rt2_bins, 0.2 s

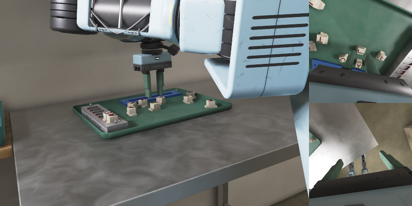R 406 -147 268, 0 0 -100, 0 -100 0, 110. L 508 366 60, 0 0 -100, -51 86 0, 33. Base. Camera -366 417 263, 96 -5 -26, -7 -100 -5

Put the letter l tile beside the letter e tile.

0 128 128 128 128 128 128 0 128 128 127 128 128 128 179 128 128 128
